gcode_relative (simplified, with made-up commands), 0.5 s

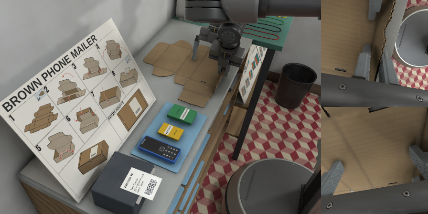R 500 -36 867, 1 35 -94, -100 2 0, 109. L 424 28 885, 3 -26 -97, -100 1 -3, 14. Base. Camera 281 895 1524, 29 -65 -70, -90 -43 2

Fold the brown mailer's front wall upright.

T1 G91 G1 X10.9 Y-6.4 Z29.9 A-0.5 B3.9 C-8.2 S77.3
T2 G91 G1 X-1.1 Y1.2 Z-4.9 A-0.1 B1.2 C-0.4 S0.0
